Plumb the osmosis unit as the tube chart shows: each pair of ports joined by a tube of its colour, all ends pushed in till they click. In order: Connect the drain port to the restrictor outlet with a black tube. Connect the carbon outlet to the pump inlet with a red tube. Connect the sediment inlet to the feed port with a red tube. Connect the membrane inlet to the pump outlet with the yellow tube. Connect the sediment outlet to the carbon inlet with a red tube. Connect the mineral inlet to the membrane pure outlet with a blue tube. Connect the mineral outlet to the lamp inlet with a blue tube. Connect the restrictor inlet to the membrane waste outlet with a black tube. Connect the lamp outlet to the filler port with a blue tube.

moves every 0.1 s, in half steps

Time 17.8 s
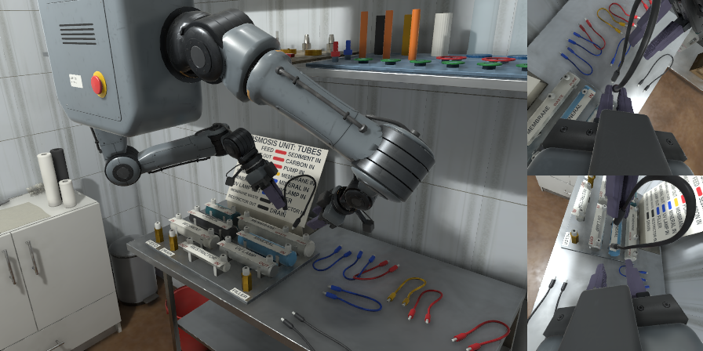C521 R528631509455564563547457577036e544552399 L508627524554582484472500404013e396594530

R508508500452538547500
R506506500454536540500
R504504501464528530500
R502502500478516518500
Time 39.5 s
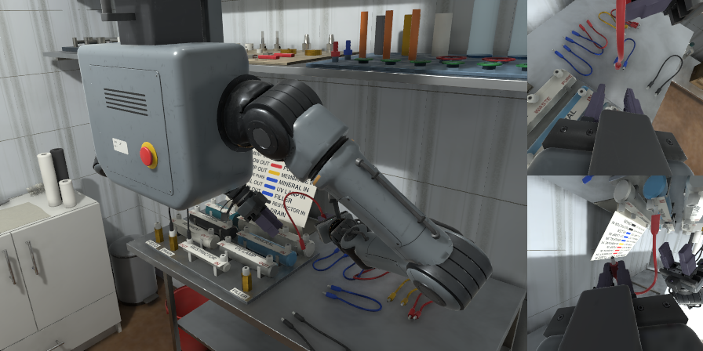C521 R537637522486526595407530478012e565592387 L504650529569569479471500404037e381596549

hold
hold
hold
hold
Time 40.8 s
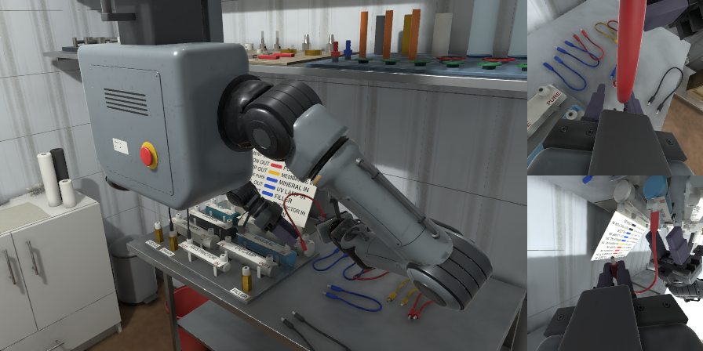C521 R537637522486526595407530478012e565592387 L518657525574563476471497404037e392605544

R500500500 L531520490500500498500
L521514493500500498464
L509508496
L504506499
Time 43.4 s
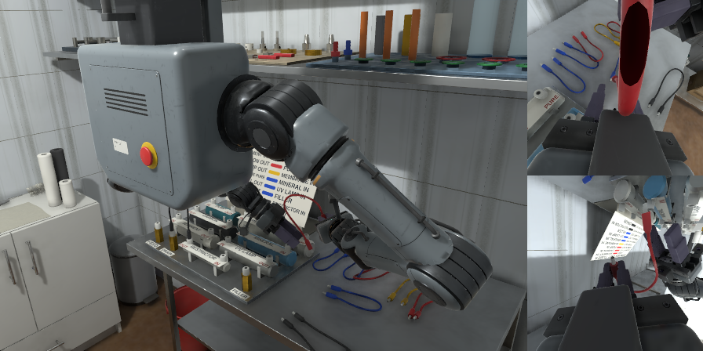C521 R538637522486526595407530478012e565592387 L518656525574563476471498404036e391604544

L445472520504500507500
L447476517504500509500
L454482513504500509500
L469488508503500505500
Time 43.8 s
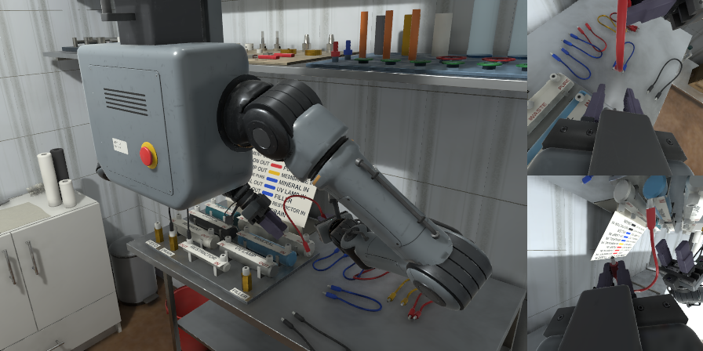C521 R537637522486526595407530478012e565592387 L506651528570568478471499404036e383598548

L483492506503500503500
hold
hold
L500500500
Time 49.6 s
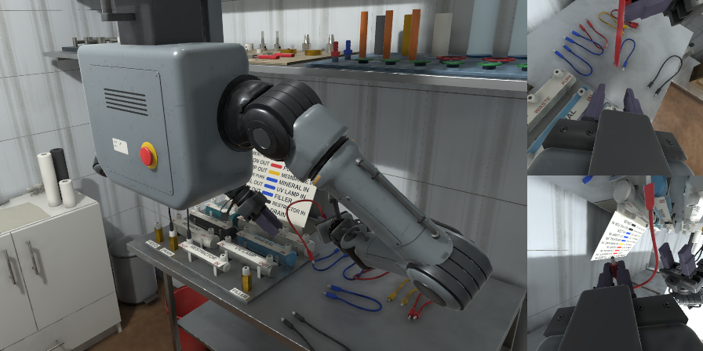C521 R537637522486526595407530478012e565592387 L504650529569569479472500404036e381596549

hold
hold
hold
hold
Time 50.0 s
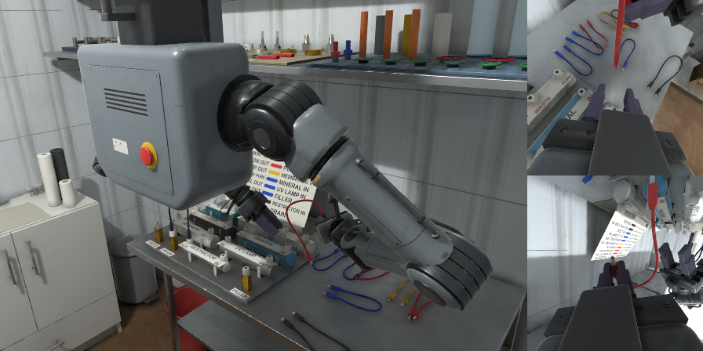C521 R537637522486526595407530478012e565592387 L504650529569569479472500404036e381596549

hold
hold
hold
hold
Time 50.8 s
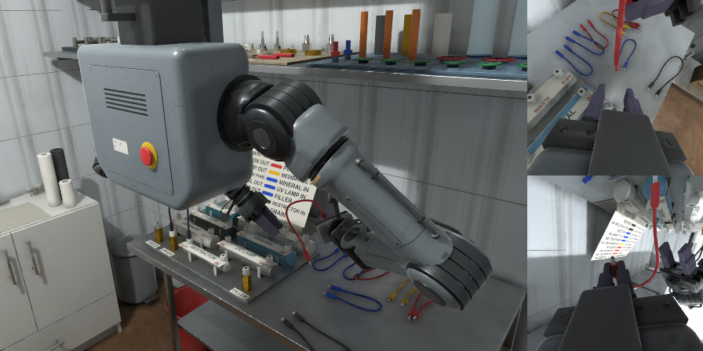C521 R537637522486526595407530478012e565592387 L505650529570569481474499404036e381596549

L524520488492478502500
L537532485488466503500
L546540478486456501500
L552544477485452499500
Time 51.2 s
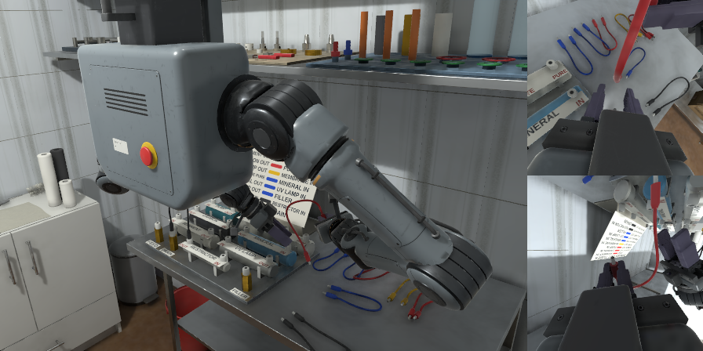C521 R537637522486526595407530478012e565592387 L513658525572569494501490401036e385605540

L552546477485452498500
L552546479485452498500
L548544484489462497500
L543538489493472496500
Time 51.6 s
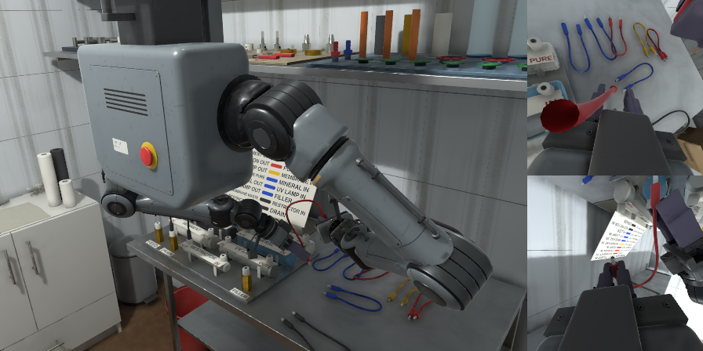C521 R538637522486526595407530478012e565592387 L524667521573568509530480407036e394616524

L533530498495484497500
L523520501498494499464
L514510505
L507506502
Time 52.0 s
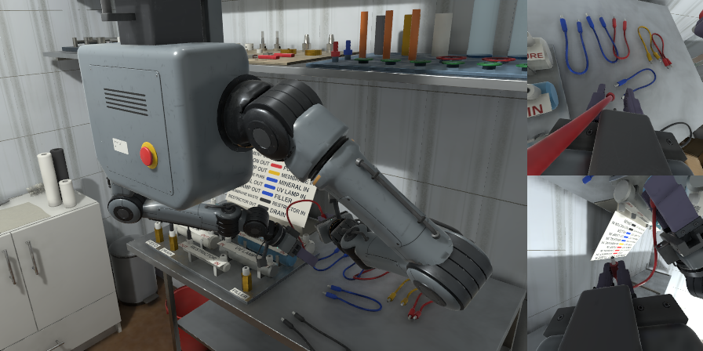C521 R537637522486526595407530478012e565592387 L529671521573567512535478409031e399618520

hold
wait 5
R500500500500500500510
R500500500500500500509
hold
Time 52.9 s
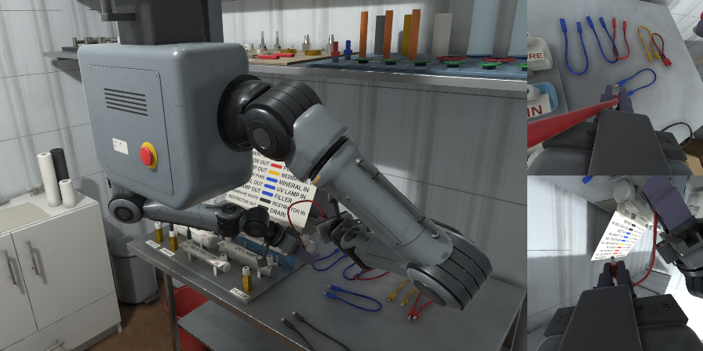C521 R537637522486526595407530478012e565592387 L529671521573567512535478409013e400619520

hold
hold
hold
R500500498
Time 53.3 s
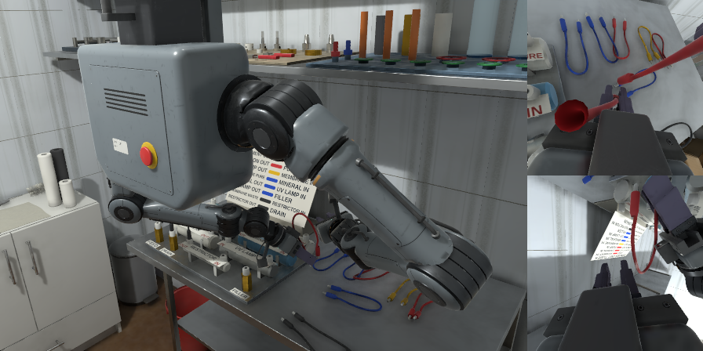C521 R537637522486526595407530478021e565592387 L529672521573567512535478409013e400619520

R500498494
R502496483
R504492468
R508488457498502509500 L500494500502504501500
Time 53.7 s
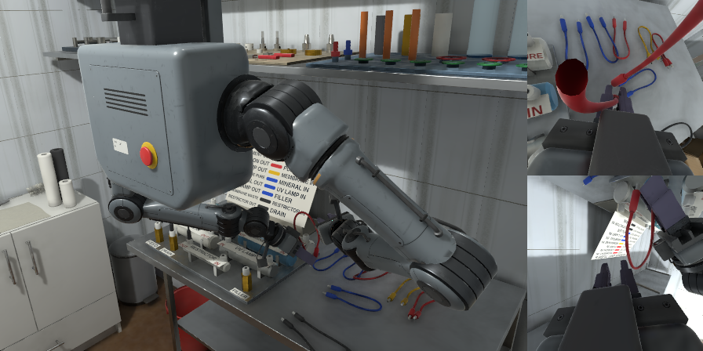C521 R538636518486526595407530478021e566589384 L529671521573567512535478409013e400619520

R511488452493502522500 L500484500505510503500
R511494460487506538500 L499470504506516507500
R510500475479510557500 L497456505509524510500
R508504490474512568515 L496446507511530512500
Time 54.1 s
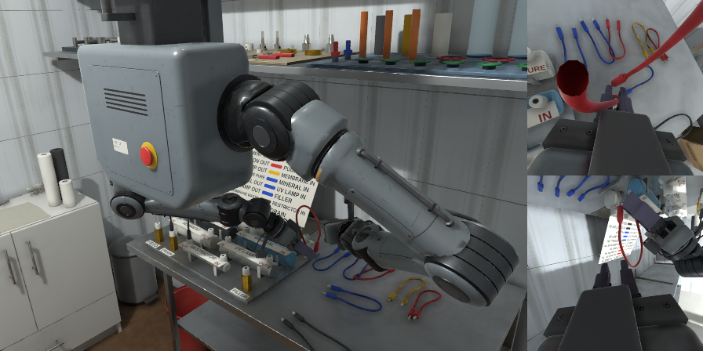C521 R540635510482531593402500481021e568582377 L529665521571570506524484404013e400617525

R508506498471516573500 L498442507511534512500
R509508502469518574500 L496442507511534512500e530482546
R507510502466520572500 L495442505511534512500e538480546
R507508502465522568500 L495442505509536510500
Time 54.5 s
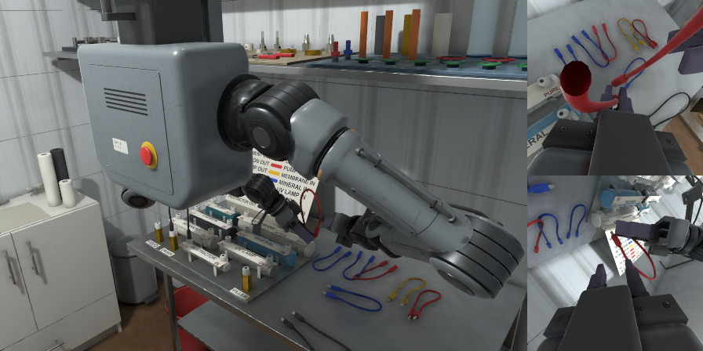C521 R542637510474540588416446500036e570580379 L528652523565576496501494400013e405613534

R509508502463524569500 L495442505509536510500
R506510500462524569500e513496519 L495446505508532508500
R506508500461526565500 L497454505506528507500
R508508500458530564500 L499468502503522505500
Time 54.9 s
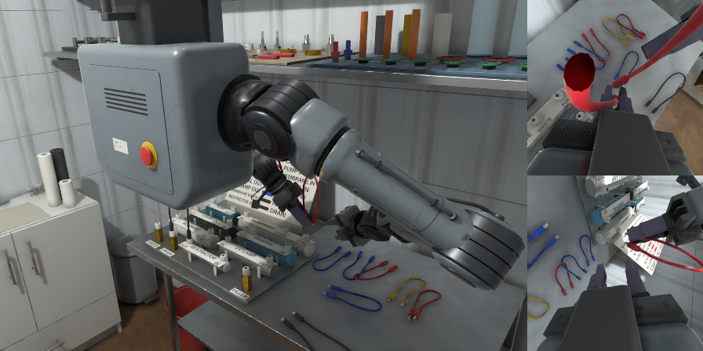C521 R543639510467550580455417533036e572580382 L527641524559580486477500403013e415608543

R507508502458532562500 L499482502
R508508500455532561500 L500494500500504502500
R506508500455534561500 L500498498500502500500
R509508502454536557500
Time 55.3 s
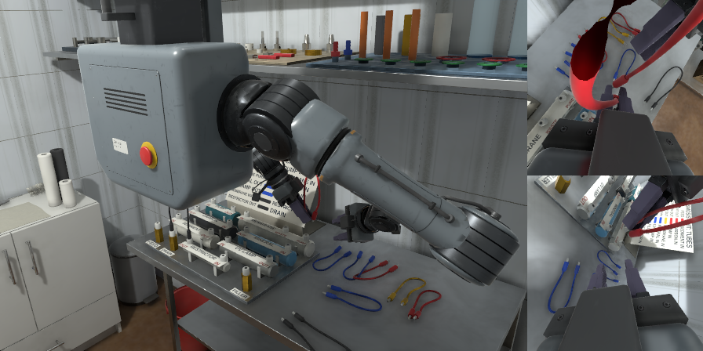C521 R545640510460558571507424565036e573582388 L527639525557581483472500404013e418607546

R506508500452536555500
R508506500451538553500
R508508500451540551500
R506508500452538547500
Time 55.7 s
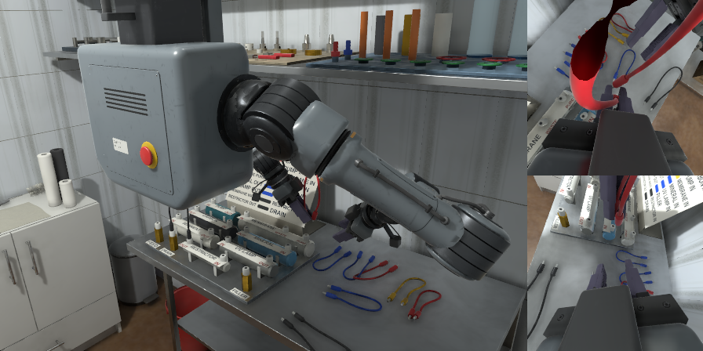C521 R547642510454565561552463577036e574584394 L527638524557581483472500404013e418607545

R506506500454536540500
R506504500464528530500
R504504499478518518500
R500502500490508509500
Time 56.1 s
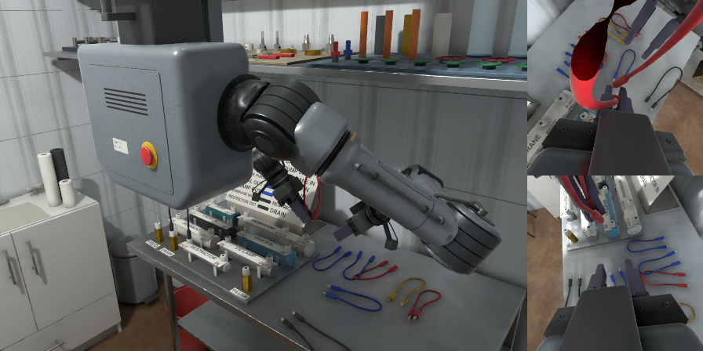C521 R548643510451569553572498569036e574585400 L527638524557581483472500404013e418607545

R500500500
hold
hold
R501494496
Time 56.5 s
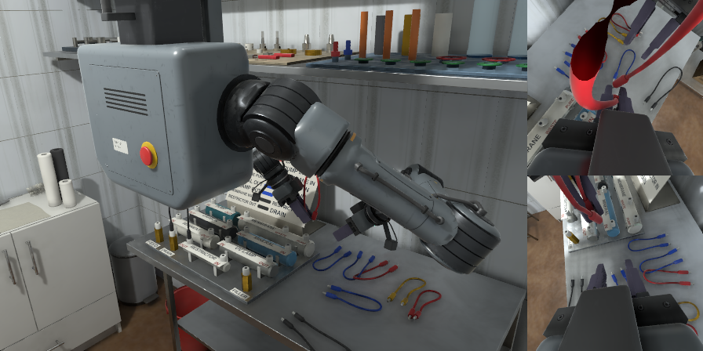C521 R548643510450569553573500569036e574585401 L526639524557581483472500404013e418607545

R500482492
R501456481
R503434470
R504422466
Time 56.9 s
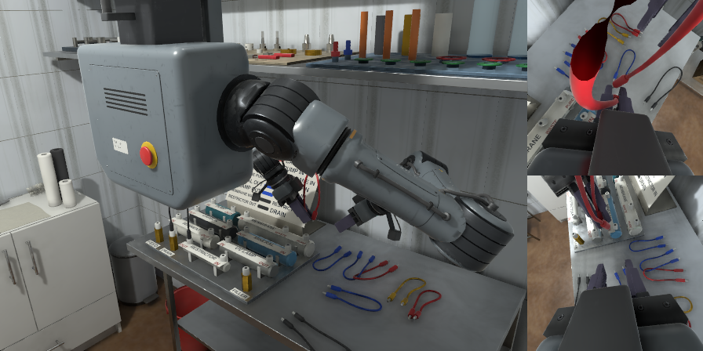C521 R548632505451569553573499569036e576581396 L527638524557580483472500404013e418607546

R502426468
R501448479
R500474490
R499490496
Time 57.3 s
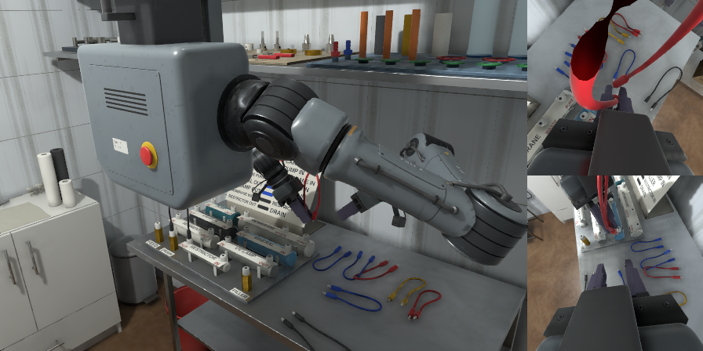C521 R548622501451569553573500569036e578575391 L526639524557581483472500404013e418607545

hold
hold
hold
R495502505502498500500
R491506513506492499500
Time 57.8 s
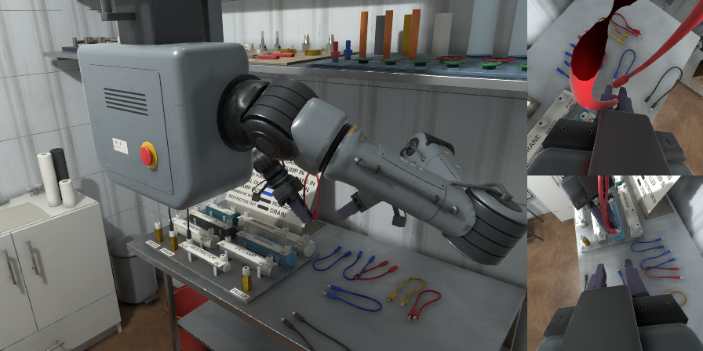C521 R548622501450569553572499569036e578575391 L527639524557580483472500404013e418607545

R480514528515482494500
R467522543525474492500
R458530554531468490500
R454532557533468490500
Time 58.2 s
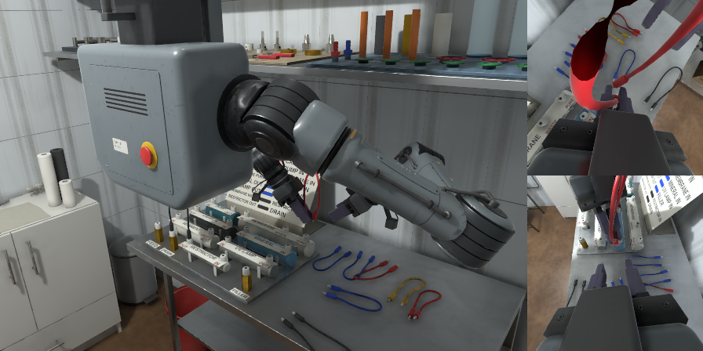C521 R542627510444563554558483580036e576581398 L526639524557581483472500404013e418607545

R455532552529474491500
R462530545521482495500
R471524532512490497500 L500500500
R482516519503496497464
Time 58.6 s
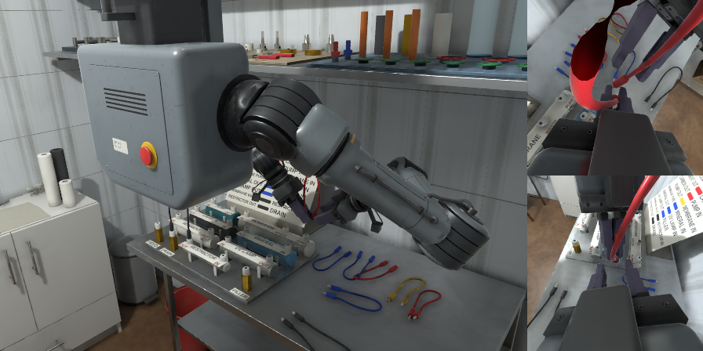C521 R533633520438556555545467583036e573588407 L526639525557581483472500404013e418607545

R490510509
R497506505
R499502502
hold
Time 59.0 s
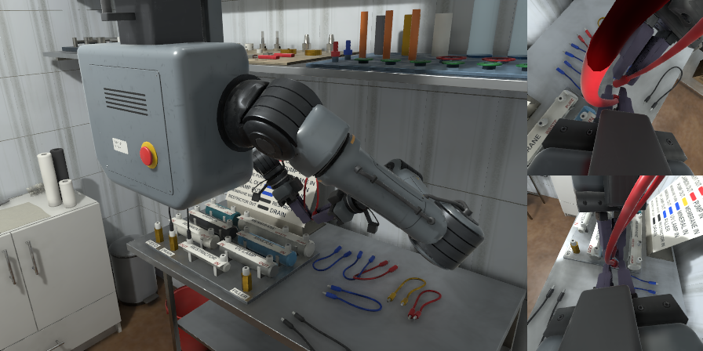C521 R532635521439557555544467584013e573589409 L526639524557581483471500404013e418607545

hold
hold
hold
hold
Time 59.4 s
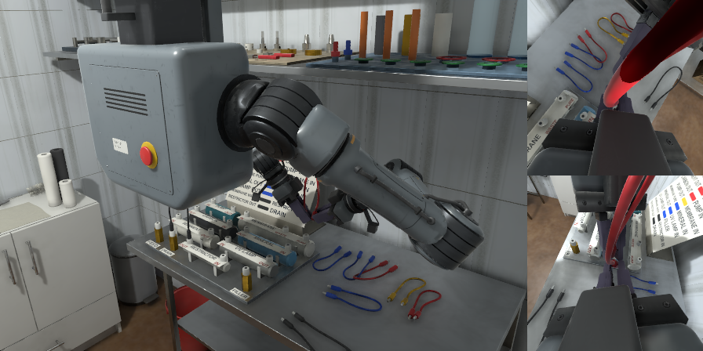C521 R532635521439557555544467583012e573589409 L526639524557581483471500404013e418607546

R500502498498502500500 L502504501500502498500
R501502496492504500500 L504508501497504497500
R502506493481508497500 L508520498493508496500
R506510490472514495500 L514532499488512493500
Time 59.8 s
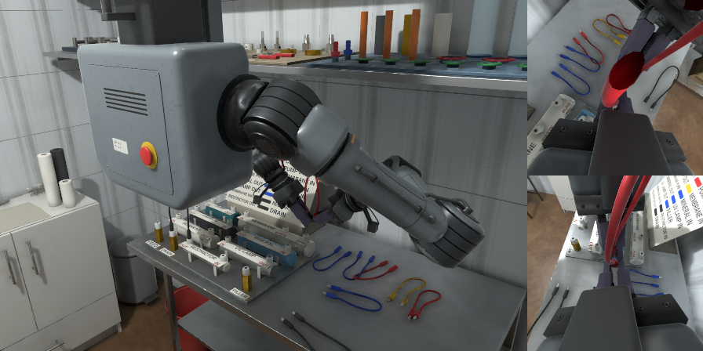C521 R533636520443563552548474584012e573589410 L528642524558578477466497406013e417607545

R508512490467520492500 L518540498485514489500
R511514487464524488500 L519542493485518487500
R513514486464524488500 L519542493485518487500
R514512488466526488500 L517540494485518487500
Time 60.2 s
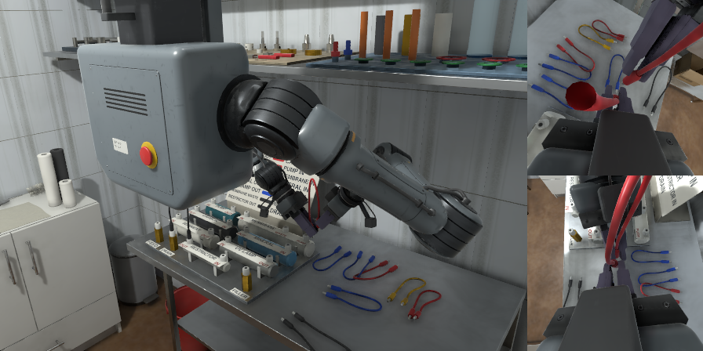C521 R535639517457580542562491578012e575587415 L532651523560569460454489412013e417609543

R512512489468526487500e512480538 L515536494485516487500
R510510489472522488500e519468536 L514532497487514489510
R508506492482516492500e516470525 L510522498492510494508
R505504495491508496500e510480514 L506512499495504497500
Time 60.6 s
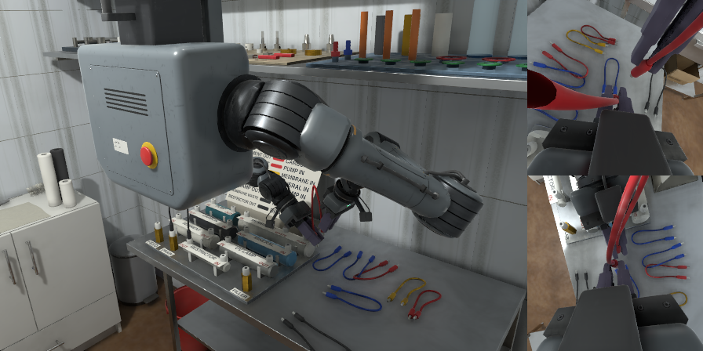C521 R537641515469589533572499569012e578581422 L535656522560561449445486418017e420609542

L502504500498502499500
hold
R500498502500502500500 L497496503
L493494506500500500515
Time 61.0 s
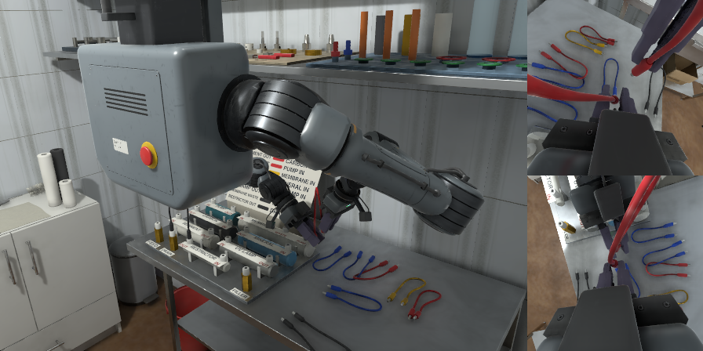C521 R537641515470589533573500568012e578580423 L534657522560560448444485418021e421609542

L484486512
R500500500 L478478518
L474476521
L476478520
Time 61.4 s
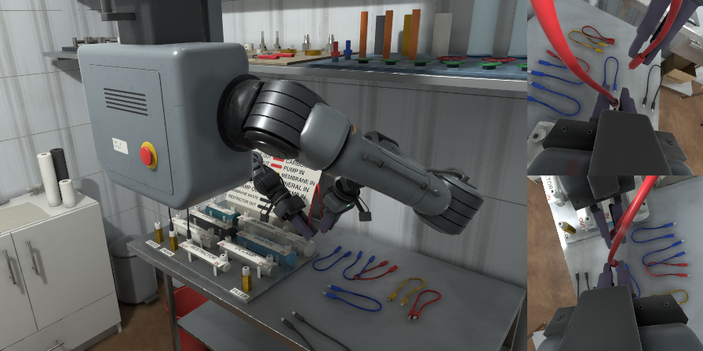C521 R537641515470589533573500568012e578580423 L529652526561560448444485418021e417608544

L485482514
L492492508
L497496503
hold
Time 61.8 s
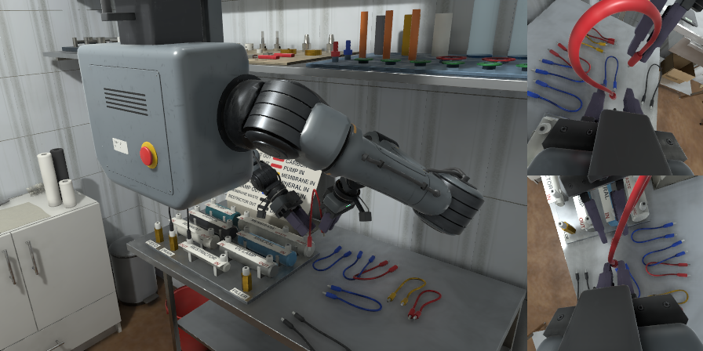C521 R537641515470589533573500568012e578580422 L527650528560560448444485418036e415607545

hold
hold
hold
hold
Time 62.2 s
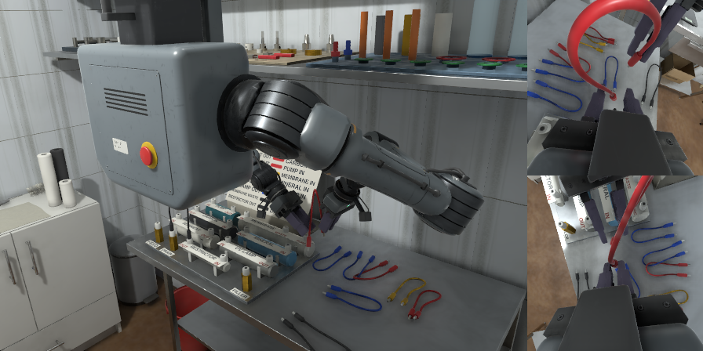C521 R537641515470589533573500568012e578580423 L527650528560560448444485418036e415607545

hold
L500500500500498502500
L498502500500494506500
L496506501496486516500
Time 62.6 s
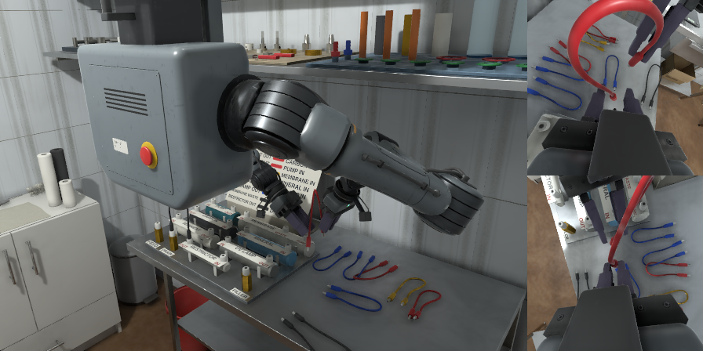C521 R537641515470589533573500568012e578580423 L527651528560562450448483417036e415607545

L492508502494480524500
L490508500493474529500
L488512501492470533500
L488516501492468533500
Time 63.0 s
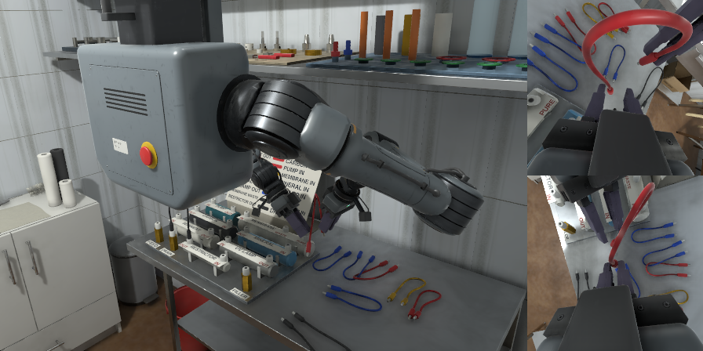C521 R537641515470589533573500568012e578580423 L525653528554572457471468410036e415607545

L494518500495470528500
L499522496497476521500
L504522491498484515500
L508522490
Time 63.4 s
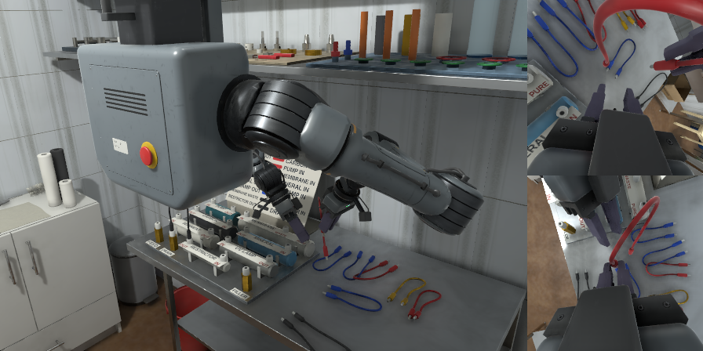C521 R537641515470589533573500568012e578580423 L525657527550579464491463408036e418609543

L511518493500498502464
L507512496500500500500
L503506497
hold
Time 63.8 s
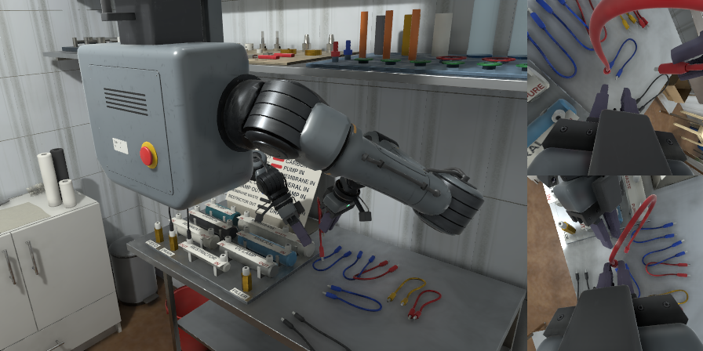C521 R537641515470589533573500568012e578580423 L526660526549579464491463408019e419609542

hold
hold
hold
hold
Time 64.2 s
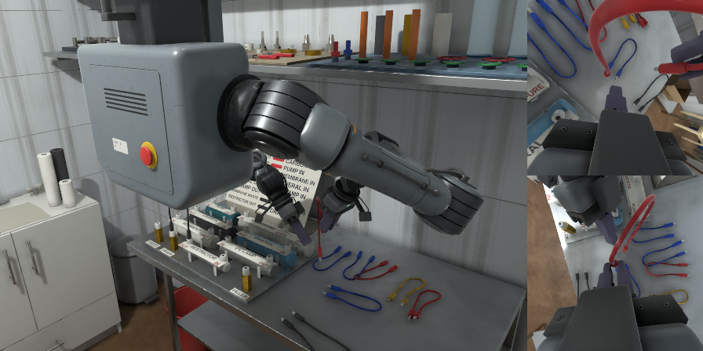C521 R537641515470589533573500568012e578580423 L526660526549579464491463408000e419609542

hold
hold
L502500500500500500536
hold
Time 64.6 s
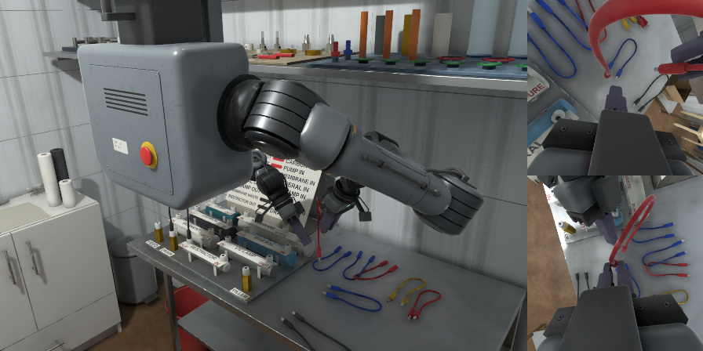C521 R537641515470589533573500568012e578580423 L527660526549579464491463408000e419609542

hold
hold
hold
hold
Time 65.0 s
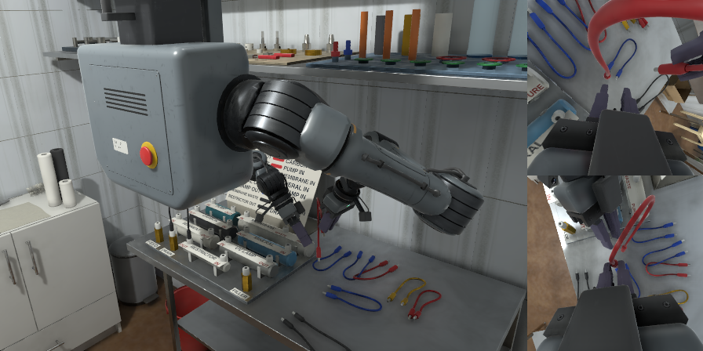C521 R537641515470589533573500568012e578580423 L527660526549579464491463408034e419609542

hold
hold
L498498500
L499496502
L495492505
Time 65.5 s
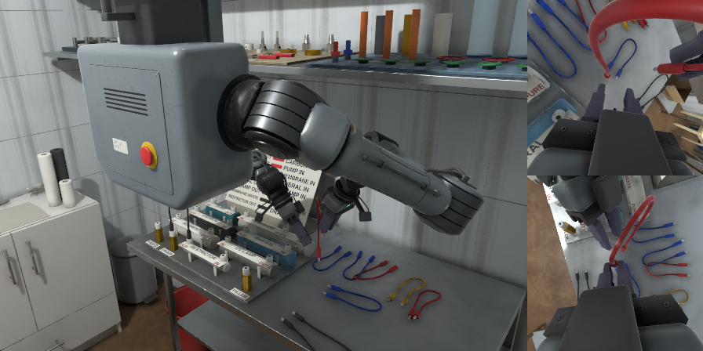C521 R537641515470589533573500568012e578580423 L526659526549579464491463408036e419609542

L489486507
L484478510503504497500
L477470516506510490500
L472464519514522480500
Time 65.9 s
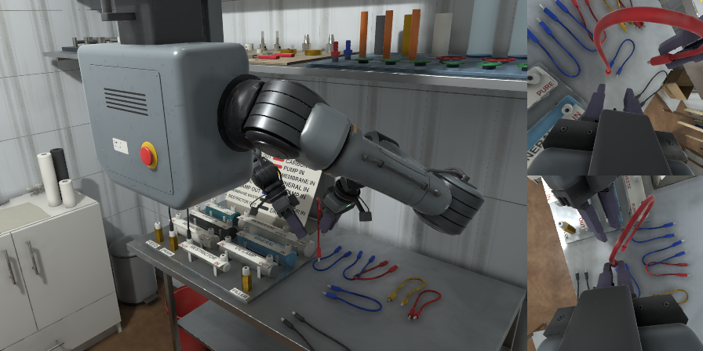C521 R537641515470589533573500568012e578580422 L522654529552578464484467407036e415608544

L468462520521536470500
L468464520526540465500
L471470517528538464500
L480480509522530472500
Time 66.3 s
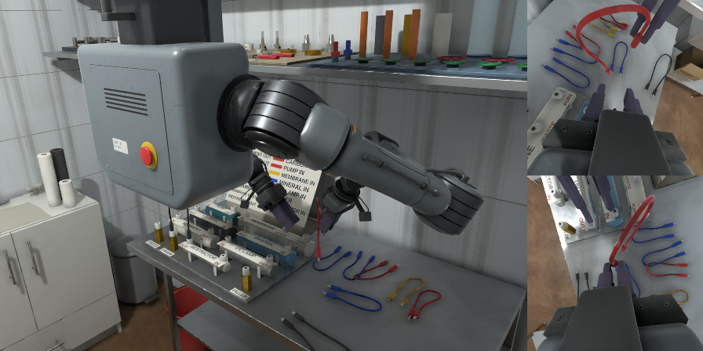C521 R537641515469589533573500568012e578580423 L515646533560571463453494412036e403605547

L489488507513518485500
L497496503506508492500
hold
hold
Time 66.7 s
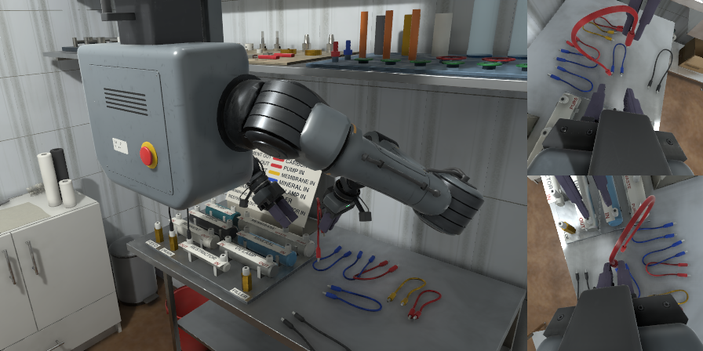C521 R537641515470589533573500568012e578580423 L515646534561569462448500415036e400604548

hold
hold
L504504499498500500500
L512514499497500503500
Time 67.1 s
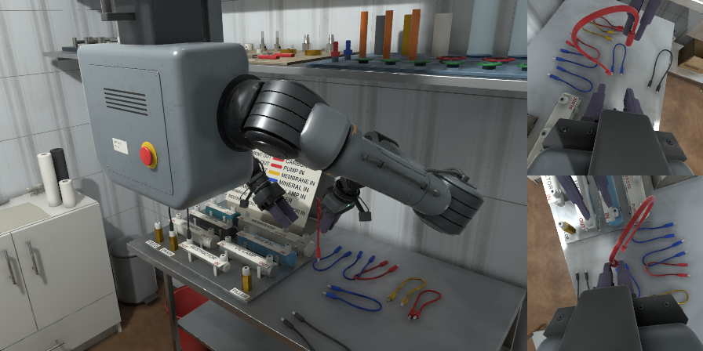C521 R537641515470589533573500568012e578580423 L515646533561569461448499415036e400604548

L526532496489502507500
L542550494484504510500
L551562491481504513500
L555568488481504515500
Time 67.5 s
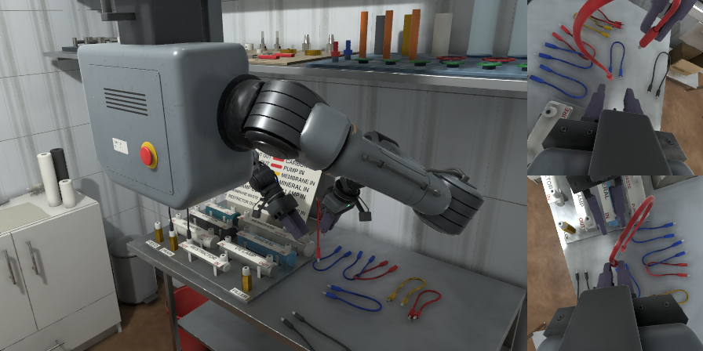C521 R537641515470589533573500568012e578580423 L525658532554568451446484417036e414605547

L550564484485504514500
L543554483490504511500
L529540485495502505500
L517526487499500502464
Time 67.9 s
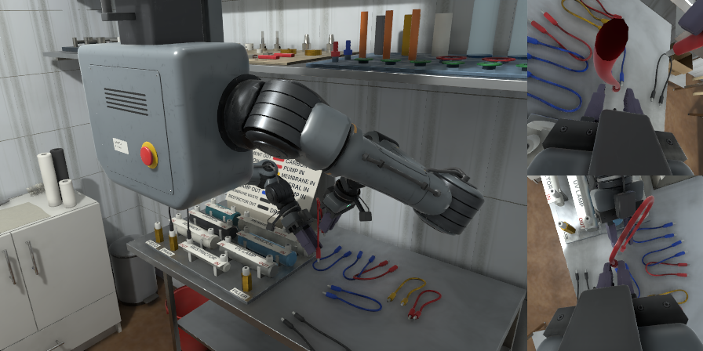C521 R537641515470589533573500568012e578580423 L533668528549568445445475420036e430605546

L508514492
L503506495
L501502498
hold
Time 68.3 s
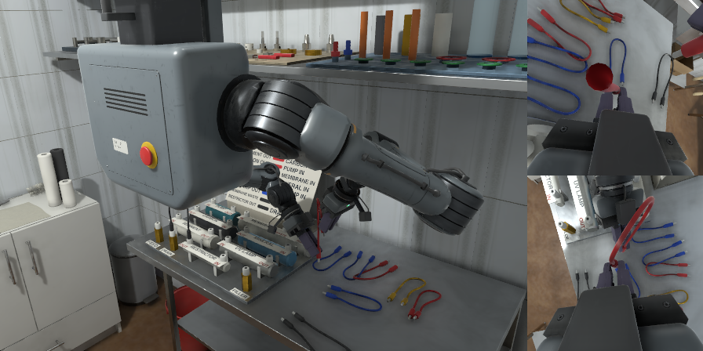C521 R537641515470589533573500568012e578580423 L534670527548568445445475420013e432605545

hold
hold
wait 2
R490500509500502500500 L494498510502498500500
R477502522502506501500 L486492528504498499500
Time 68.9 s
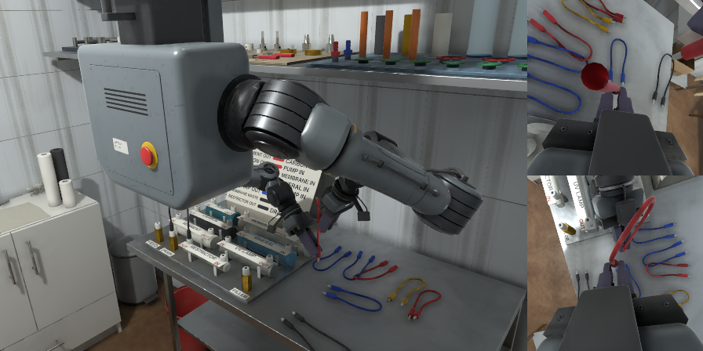C521 R536641517470589533574500567012e578581423 L533669528549569446446476419013e431605545

R446504555507518502500 L469480565511496501500
R416504587509528502500 L453468600519494501500
R392504611512534505500 L437460627525492502500
R381506618514536507500 L429458637527490502500
